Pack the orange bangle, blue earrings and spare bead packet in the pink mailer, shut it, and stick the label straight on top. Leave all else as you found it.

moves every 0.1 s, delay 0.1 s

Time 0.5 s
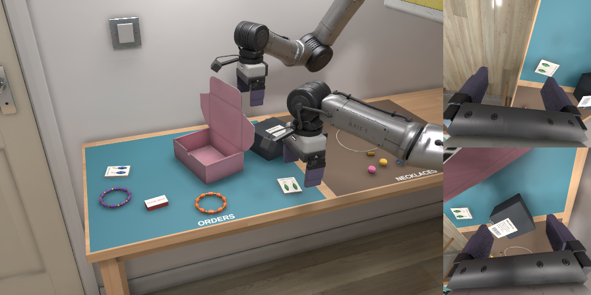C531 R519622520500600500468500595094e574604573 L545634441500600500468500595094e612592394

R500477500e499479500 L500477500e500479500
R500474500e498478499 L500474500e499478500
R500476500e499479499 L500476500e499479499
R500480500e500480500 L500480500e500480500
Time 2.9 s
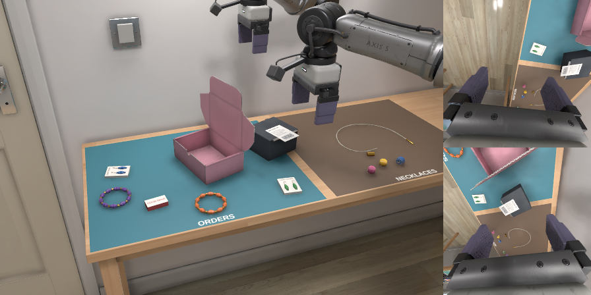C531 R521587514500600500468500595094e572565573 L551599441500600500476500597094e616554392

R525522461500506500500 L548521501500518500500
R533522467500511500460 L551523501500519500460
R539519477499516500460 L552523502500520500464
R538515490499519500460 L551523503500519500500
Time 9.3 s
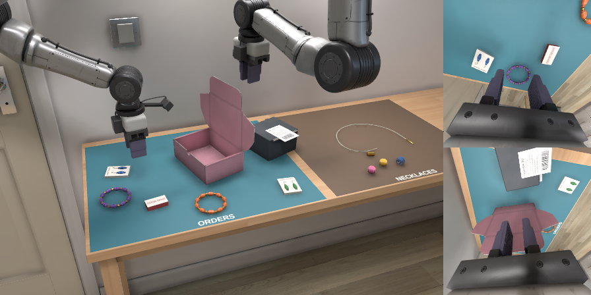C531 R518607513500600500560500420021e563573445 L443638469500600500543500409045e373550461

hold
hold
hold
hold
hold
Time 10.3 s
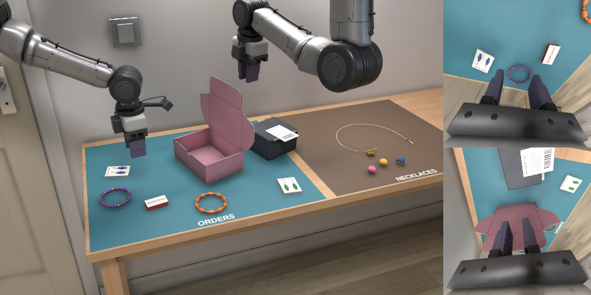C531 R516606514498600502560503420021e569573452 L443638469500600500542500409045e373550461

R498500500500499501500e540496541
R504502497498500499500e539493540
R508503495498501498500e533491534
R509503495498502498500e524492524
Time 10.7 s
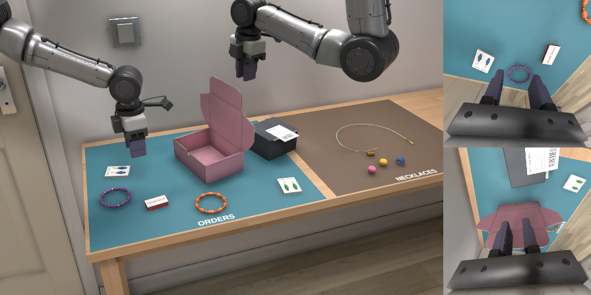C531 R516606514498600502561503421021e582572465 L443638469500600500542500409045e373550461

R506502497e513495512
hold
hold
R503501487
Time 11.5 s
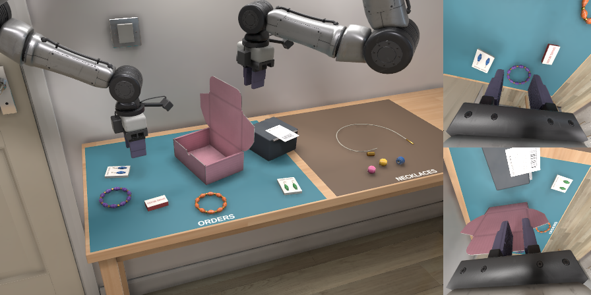C531 R522608500500600501560501420021e595566460 L443638469500600500542500409045e373550461

R502513451e510490468
R494517453e501494470
R487522457499501500500e492498474
R478528466e481504480
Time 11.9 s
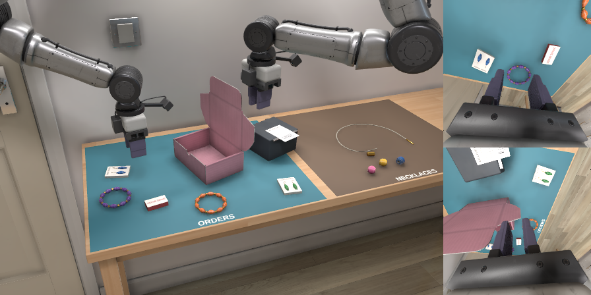C531 R521615479500600501559500419021e596563447 L443638469500600500542500409045e373550461

R471532476e473509488
R467535489e467513496
R466536500500501500500e463515504
R466536509e462515510
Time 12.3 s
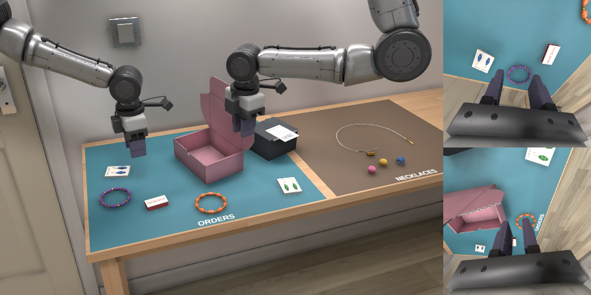C531 R509630470500600500558500419021e583569445 L443638469500600500542500409045e373550461

R467534514e463513514
R474527515
R482519512
R491511507
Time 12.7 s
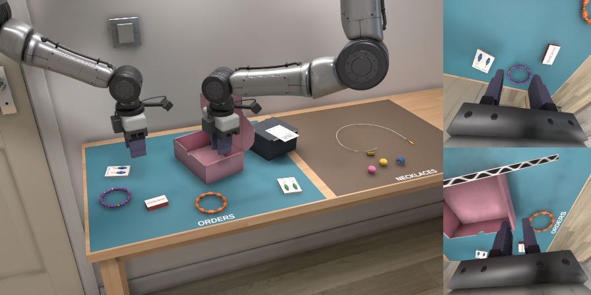C531 R496643476500600500557500418021e569573450 L443638469500600500542500409045e373550461

R497503502
hold
hold
R501511500
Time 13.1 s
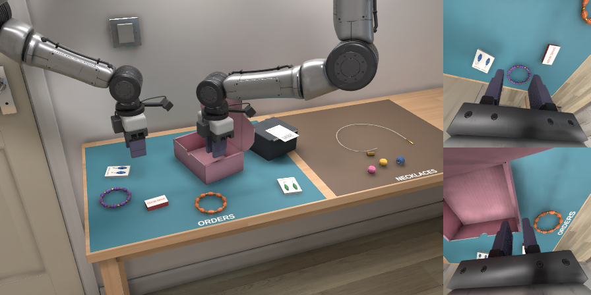C531 R494645477500600500557500418021e568573451 L443638469500600500542500409045e373550461

R501521500
R500523500
R499520500500501500497
R500519500500501500496e495502506
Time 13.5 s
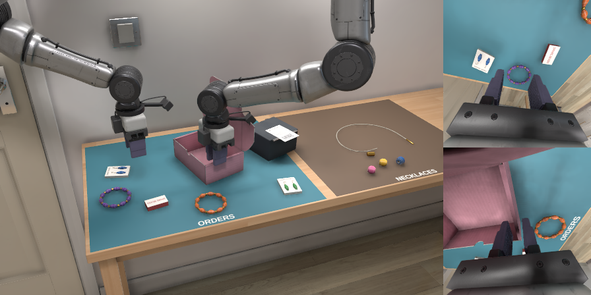C531 R494653477500600500557500418021e564574452 L443638469500600500542500409045e373550461

R501516500
R501509501500500500497
R499503500
R499500500500500501497
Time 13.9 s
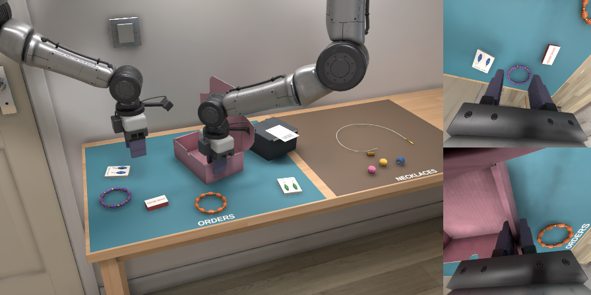C531 R495658477500600500557500418014e563574453 L443638469500600500542500409045e373550461

hold
R501500500500500500497
hold
hold
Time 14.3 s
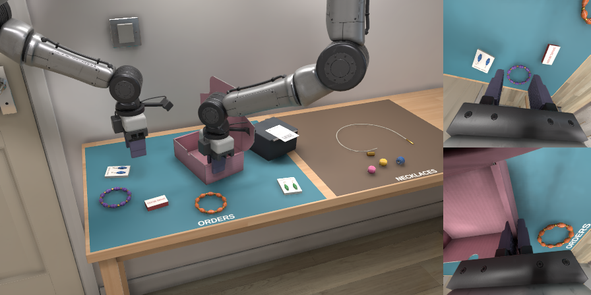C531 R495658477500600500557500418007e563574453 L443638469500600500542500409045e373550461

R503500501500496500500
R507500501500491500500
R510500503500487500500
R512500503500485500500
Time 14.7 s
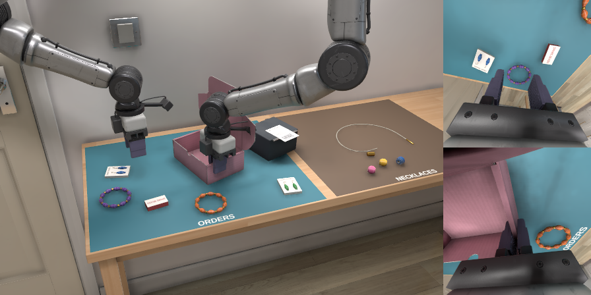C531 R496658477500600500564500423006e566574455 L443638469500600500542500409045e373550461

R512500504500484500500
R511500505500484499500
R510500506500484500500
R511500506500484500500e512498516
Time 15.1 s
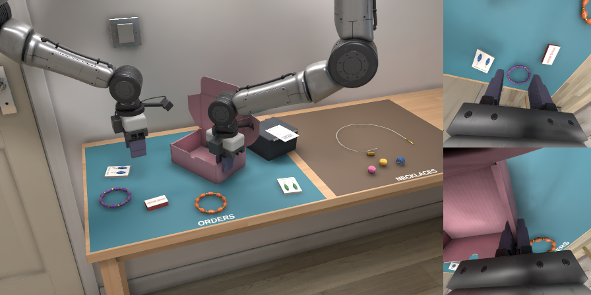C531 R501658479500600500580500441006e572574460 L443638469500600500542500409045e373550461

R511500507500485500500e511498518
R509500508500485500500e510499516 L501501499
R508500508500484500500 L507505489
R509500508500484500500 L515511477500499500500
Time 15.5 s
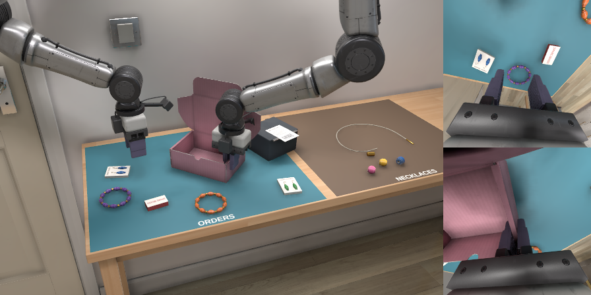C531 R506658482500600500592500461006e577573467 L443638468500600500542500409045e374551460

R508500508500484500500 L523516467
R507500510500484500500 L526520462500499500500
R506500510500485500500 L523525467500499500500
R506500510500485500500 L516529476
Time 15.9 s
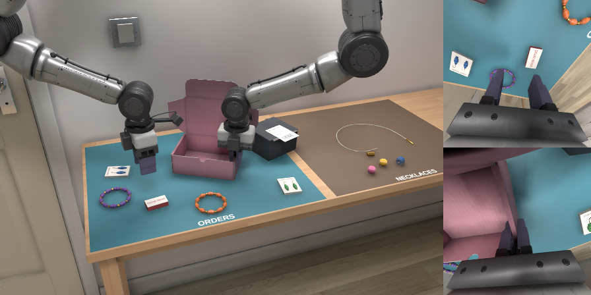C531 R509658487500600500599500485006e579572474 L453646454500600500544500410045e384559452

R504500509500487500500 L508530488
R503500507500490500514 L503527496e516510502
R501500504 L500516500
R500500502500499500500 L499505501
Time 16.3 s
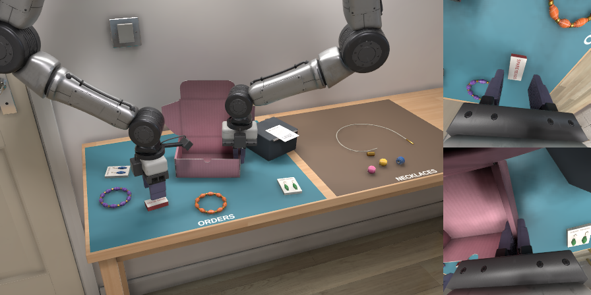C531 R511658490500600500600500503006e581572478 L456658449500600500544500410045e391563451

hold
hold
hold
hold
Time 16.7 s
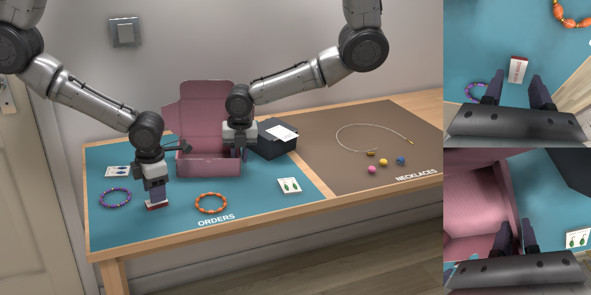C531 R511658490500600500600500503020e581572478 L456659449500600500544500410045e391563452

hold
R500487500 L500508500500500500497
R500474499500500500511e512496504 L500517500
R499468495 L502518500
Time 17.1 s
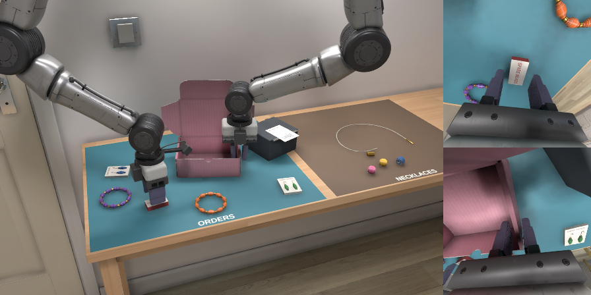C531 R510653490500600500600500503020e583571478 L456662449500600500544500410042e393564452

R496469488 L501514500500500500497
R490480472 L499508499
R486493458 L500502499500500500497
R483499451e487505475
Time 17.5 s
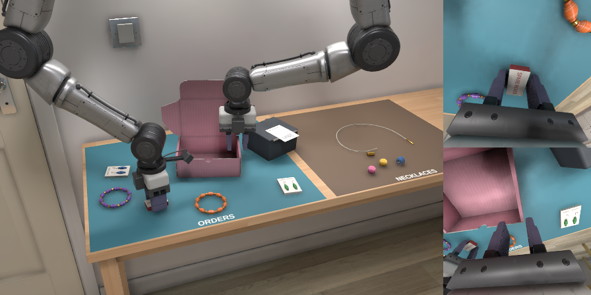C531 R507644479500600500600500503031e584571472 L456666449500600500544500410036e395566452

R483499452e486504476 L500500500500500500497
R484499453e485504474
R484500453e485503474 L500500500500500500497
R487500461
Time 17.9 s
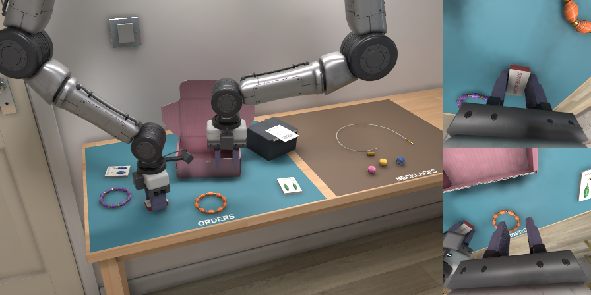C531 R500644458500600500600500503031e578573461 L456666449500600500544500410030e395566452

R491499473 L500500500500500500497
R495499486
hold
hold
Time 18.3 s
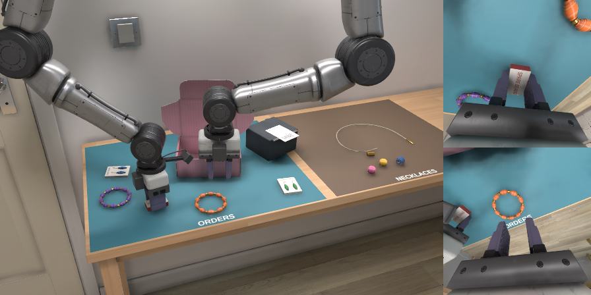C531 R497644450500600500600500503031e575573457 L456666449500600500544500410029e395566451

R501500500
L500500500
hold
L500493501
L501481503
L506473512500503500500
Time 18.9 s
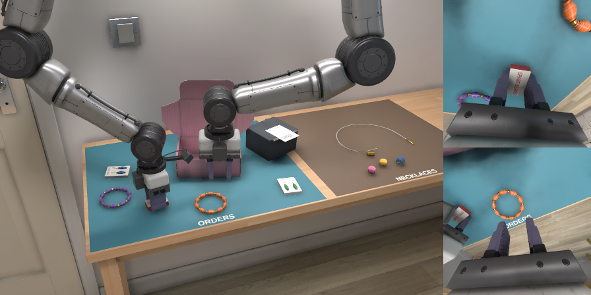C531 R497644450500600500600500503031e575573457 L456665449500600500544500410029e394565451

L513472525500508500500
L519474536500511500500
L521476541500512500500e506503534
L522479542500513500500
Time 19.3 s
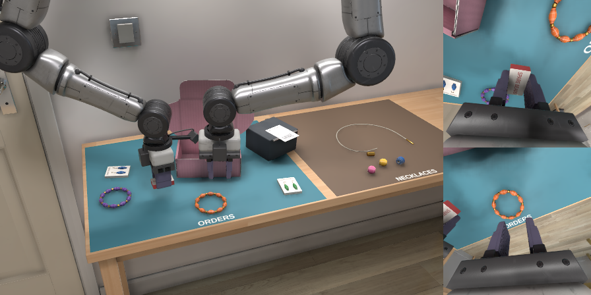C531 R497644450500600500600500503031e575573457 L462652461500600500533500406029e392564462

L521483544500513500500
L522488544500513500500
L521493546500512500500
L519498542500511500500
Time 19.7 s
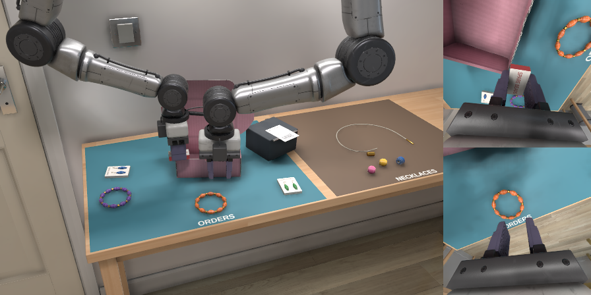C531 R497644450500600500600500503031e575573457 L470646478500600500516500401029e396565473

L514502533500508500500
L509502520500505500500
L503501508
hold
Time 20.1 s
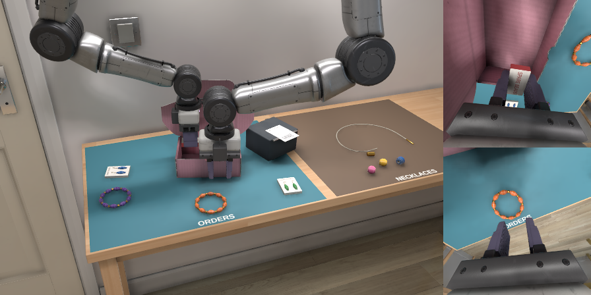C531 R497644450500600500600500503031e575573457 L477645493500600500503500400029e403566484

L500500500
hold
hold
hold
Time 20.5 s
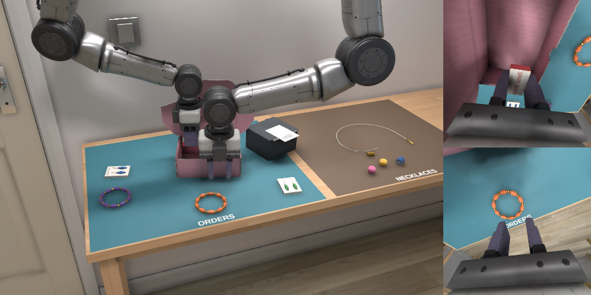C531 R497644450500600500600500503031e575573457 L477646493500600500503500400029e403566484

R487509500 L500513500
R474518500 L500527500
R465523499 L499535499e516506499
R466527499 L500537499
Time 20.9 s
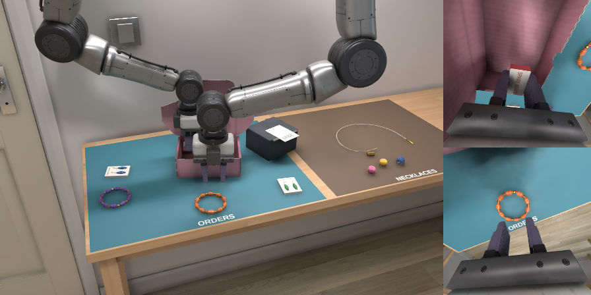C531 R490649450500600500600500503031e564575456 L477653493500600500503500400029e407567483

R479528500e467502504 L500531500
R493524500e481501505 L500521499500501500512
R501514500 L501510500
R501505500 L500503500
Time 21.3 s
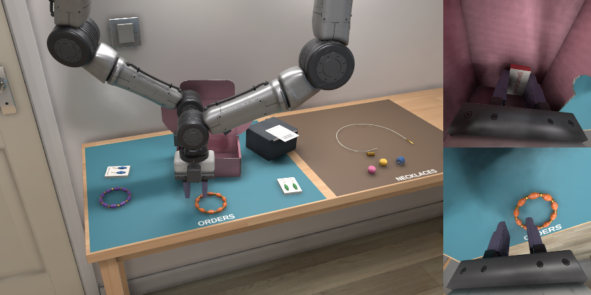C531 R482660450500600500600500503031e554575457 L477665493500600500502500400029e413569482

hold
hold
hold
hold
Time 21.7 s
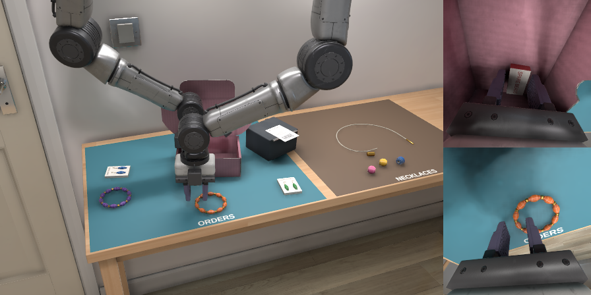C531 R482661450500600500600500503031e554575457 L477666493500600500502500400041e413569482

hold
R500507500500500500497 L500485500
R500514500500500500496 L500470500500500500524
R499515500 L496461500
R500512500 L491459497
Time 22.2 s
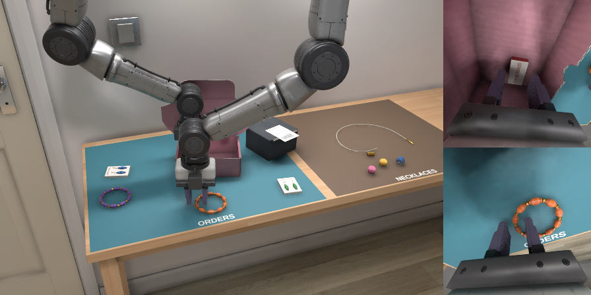C531 R482665450500600500600500503027e551575457 L477655493500600500502500400045e407567483

R501507500500500500497 L475467492500499500500
L458479488e457482493
R498500499500500500497 L447491489500499500500e455478491
L444498493500499500500e457476489
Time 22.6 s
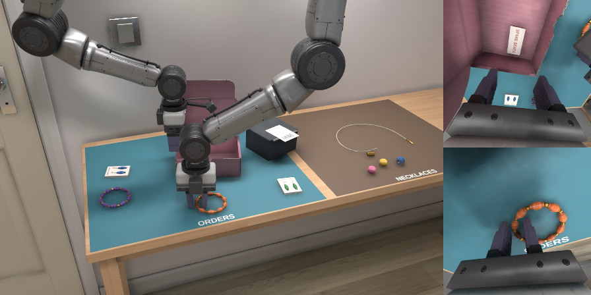C531 R483667450500600500600500503021e550575457 L461644489500600500503500400065e389559480

R500500500500500500497 L443503496e461476489
L444506498500499500500e466476490
R500500500500500500497 L444507498500498500500e470476490
L445509498
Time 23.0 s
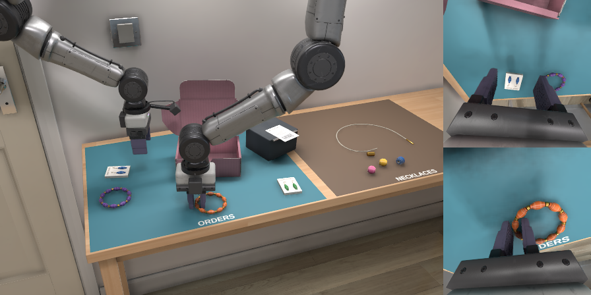C531 R483667450500600500600500503015e550575457 L436647487500600500505500400065e374549475

R500500500500500500497 L451514497
L461520496500499500500
R501500500500500500497 L478526497
L493527499
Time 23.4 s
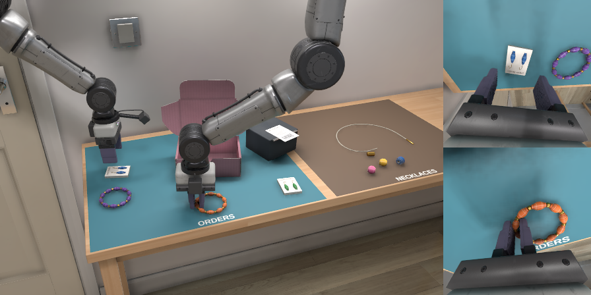C531 R482667450500600500600500503012e550575457 L419655486500600500507500400065e370545472

L501517500
R500500500500500500496
R499500500500500500508 L499500500
hold
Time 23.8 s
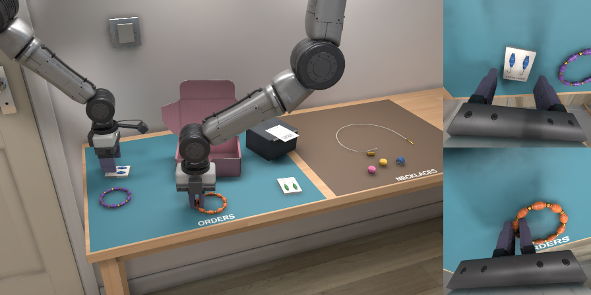C531 R482667450500600500600500503012e550575457 L419659486500600500507500400065e372548473

hold
hold
hold
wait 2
R500487500
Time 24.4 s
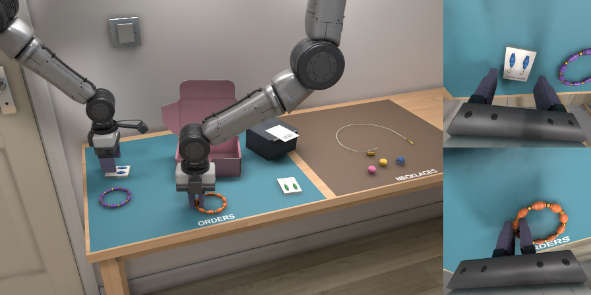C531 R482667450500600500600500503012e550575457 L419659486500600500507500400065e372548473

R501474503500499500500
R503468514500497499500e521501510
R504466527500494499500e520502519
R505469538500493500500e519501525
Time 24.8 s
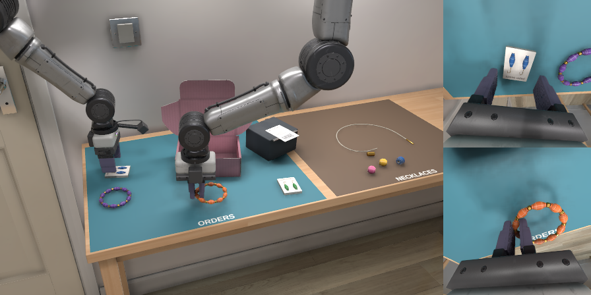C531 R483656454500600500600500506012e558576461 L419659485500600500507500400065e372548473

R506476543500492500500e515500529
R506483547500492500500e511499532
R505488549500492500500e508498533
R505494550500492500500e505497533
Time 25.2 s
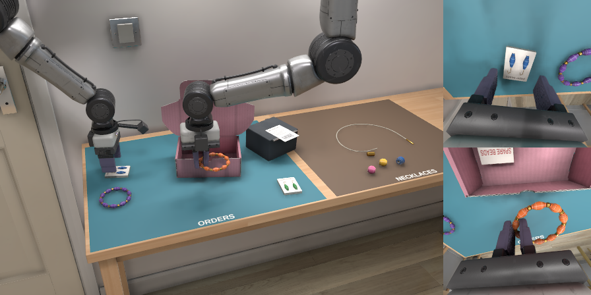C531 R485646472500600499598500518012e564575474 L419659486500600500507500400065e372548473

R505498548500493500500e503497532
R504501540500494500500
R503502530501496500500
R501502515
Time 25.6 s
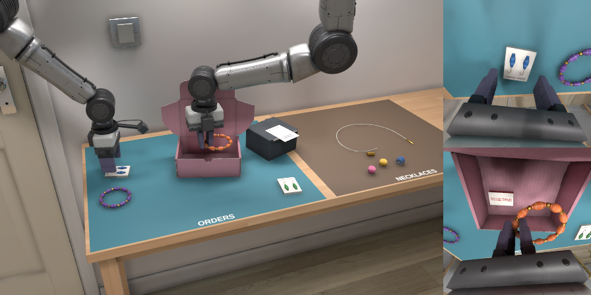C531 R487645492500600500596500528012e564574485 L419659486500600500507500400065e372548473

R501501504 L500500500
hold
R500500500
R500502500 L500501500500500500497
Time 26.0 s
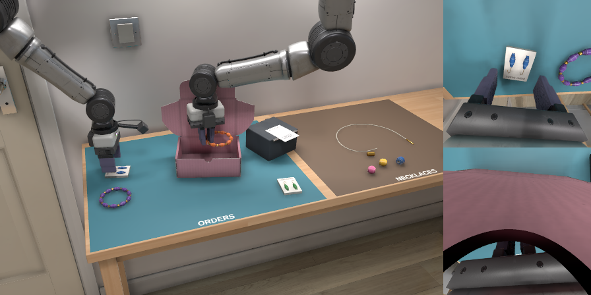C531 R487646494500600500596500528012e565574486 L419659486500600500507500400065e372548473

R500514500 L500508500500500500496
R500527500 L500516500
R500535499 L501517500
R500537499 L500514500
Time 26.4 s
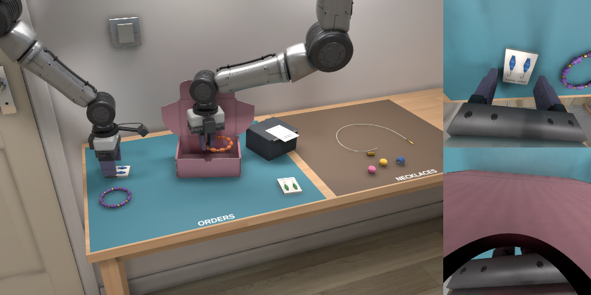C531 R487654494500600500596500528012e560574484 L419664486500600500506500400061e375551473

R500532500500499500500 L500508500500500500497
R500522500500499500515e486500502
R500511500 L500500500500500500497
hold
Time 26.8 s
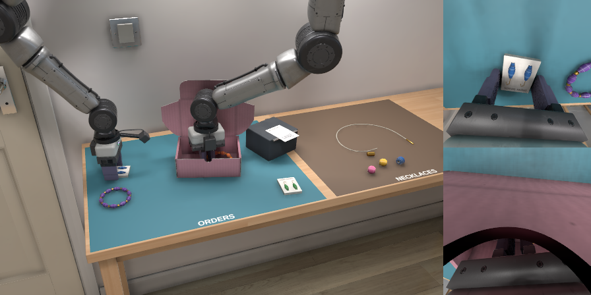C531 R487663494500600500596500529012e556574484 L420667486500600500506500400055e377552473

R500511500 L498500499500500500497
hold
L496498499500500501497
L499499499
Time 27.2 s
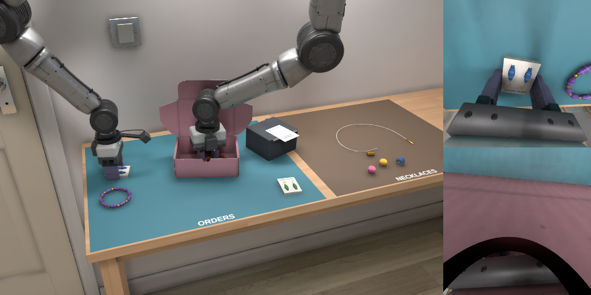C531 R485664494497600500596502529027e556574485 L419667486500600500506500400049e377552473

L504500499500500500497
hold
hold
L501500499500500499496
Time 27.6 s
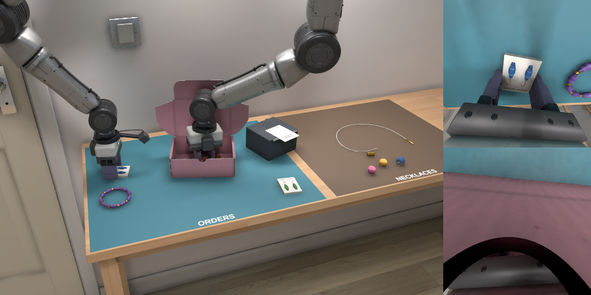C531 R485664494497600500596503529028e556574484 L419667486499600500506500400049e377552473

L500500499500500500508
R508508499
R508497499 L501500500
R508482499
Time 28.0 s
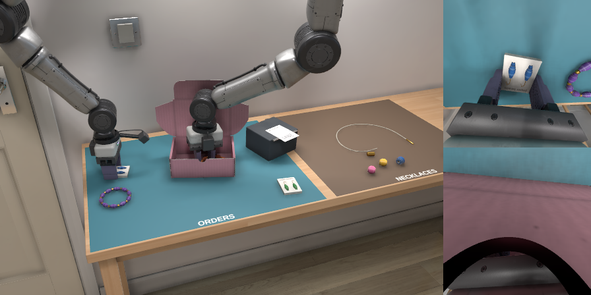C531 R486664494497600500596502529027e557575484 L419667486499600500506500400049e377552473

R502466499
R502459500500498499497 L499497500
R508464498501492501500e525495509 L502486500500499500500
R515470497502486503500 L508475501500498500500
